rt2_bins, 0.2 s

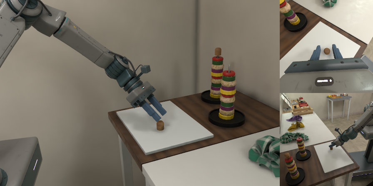R 558 308 69, 58 -41 -71, -57 -82 1, 40. Camera 395 -552 494, 11 93 -36, 99 -14 -6

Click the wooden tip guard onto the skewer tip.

0 128 128 115 128 128 128 166
